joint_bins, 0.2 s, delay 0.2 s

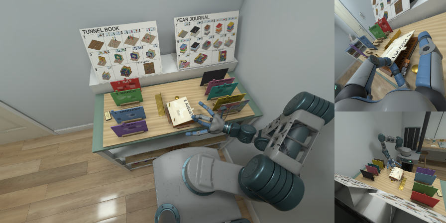R joints 114 -65 66 133 -74 5 58, 346 -65 72, 60 77 -23, 1 -30 -95, 0, tips 0 -10 158, 99 0 155, 0 9 158, -100 0 155. Torso joints 580. Base. Head -10 58. Camera 8 151 737, 52 -9 -85, -17 -99 0

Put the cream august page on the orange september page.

132 116 100 137 147 123 148 27 128 125 128 140 128 121 128 132 128 117 128 121 128 128 128 128 128 128
